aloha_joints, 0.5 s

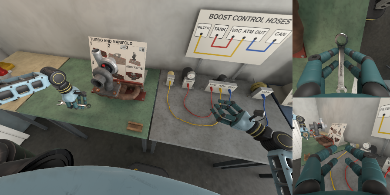R joints -22 34 18 109 122 -59 6, 444 -255 202, 58 82 -5, 82 -58 0, 18, tips 19 -17 132, 19 17 131, -19 17 131, -19 -17 131. L joints 78 91 -99 105 87 -70 17, 378 455 96, 0 -3 -100, -100 -4 0, 10, tips 18 13 131, 19 -13 131, -19 -13 130, -19 14 130. Torso joints 802. Base. Head 11 54. Camera 124 16 633, 57 12 -81, 20 -98 0
[1.368, 1.580, -1.719, 1.833, 1.512, -1.222, 0.294, 0.09, 0.018, 0.013, 0.131, 0.019, -0.013, 0.131, -0.019, -0.013, 0.130, -0.019, 0.014, 0.130, -0.379, 0.595, 0.321, 1.895, 2.132, -1.031, 0.112, 0.16, 0.019, -0.017, 0.132, 0.019, 0.017, 0.131, -0.019, 0.017, 0.131, -0.019, -0.017, 0.131, 0.802, 0.000, 0.000, 0.000, 0.200, 0.943]

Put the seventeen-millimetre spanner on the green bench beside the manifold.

[1.275, 1.513, -1.775, 1.751, 1.483, -1.074, 0.327, 0.00, 0.019, 0.000, 0.125, 0.019, 0.009, 0.120, -0.018, 0.012, 0.116, -0.018, -0.011, 0.117, -0.379, 0.594, 0.322, 1.895, 2.133, -1.032, 0.110, 0.16, 0.019, -0.017, 0.132, 0.019, 0.017, 0.131, -0.019, 0.017, 0.131, -0.019, -0.017, 0.131, 0.802, 0.000, 0.000, 0.000, 0.200, 0.943]
